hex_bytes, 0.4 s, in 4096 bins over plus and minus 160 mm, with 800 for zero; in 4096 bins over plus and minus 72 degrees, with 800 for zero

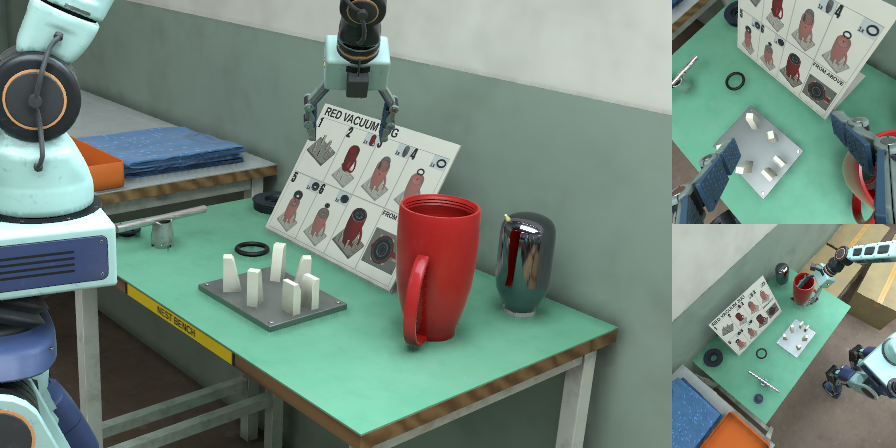R 36 346 1508, -3 82 57, 100 -1 7, 105. Base. Camera 1391, 1 32 95, 100 -5 0

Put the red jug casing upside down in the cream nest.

5B6B7078C6AD7BFA07001800800800
